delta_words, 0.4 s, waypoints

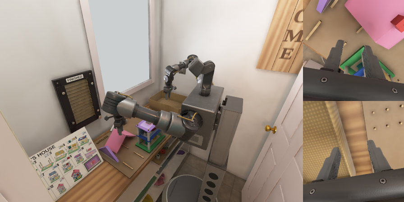R 158 683 1321, 0 100 0, -58 0 -81, 48. L -234 715 841, 1 100 1, 8 -1 100, 36. Base. Camera 924, -1 48 88, 100 1 0

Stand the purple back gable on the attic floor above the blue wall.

R right 0 L left 98 down 47 near 48 cw 28 B500500500
